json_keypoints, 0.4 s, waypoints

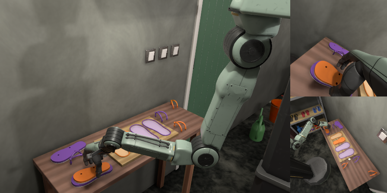R 552 220 848, 4 5 -100, 97 -26 3, 73, tips 19 10 149, 30 102 150, 8 101 150, -13 48 80. Camera -122 769 1616, 54 -73 -43, -79 -62 5
{"arm": {"points": [547.2, 214.1, 967.4, 507.5, 231.6, 846.3, 597.1, 207.7, 849.0], "thumb": [19.5, 10.0, 148.8], "index": [30.5, 102.3, 150.4], "middle": [8.4, 101.4, 149.9], "ring": [-13.5, 48.1, 80.2]}}

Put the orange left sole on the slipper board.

{"arm": {"points": [546.8, 213.4, 955.2, 508.2, 230.8, 834.1, 595.9, 207.3, 836.8], "thumb": [19.3, 10.8, 148.8], "index": [30.5, 101.9, 150.4], "middle": [8.4, 100.7, 149.9], "ring": [-13.5, 49.0, 79.3]}}
